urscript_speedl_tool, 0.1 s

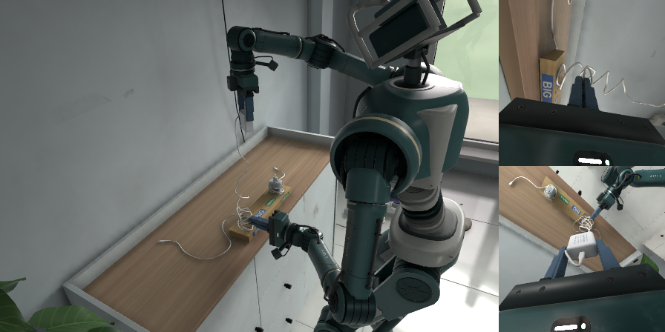R -41 387 974, -2 100 -1, 35 0 -94, 53. L -48 738 916, -85 -1 53, 2 -100 0, 3. Base. Camera 809, -4 50 86, 100 8 0

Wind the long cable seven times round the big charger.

speedl(in_tool([-0.023, -0.037, -0.004, -0.08, -0.02, -1.54]), a=5) # right
rq_move(153) # right
speedl(in_tool([0.000, 0.000, 0.000, 0.00, 0.00, 0.00]), a=5) # left
rq_move(245) # left
set_base([0.000, 0.000, 0.00])
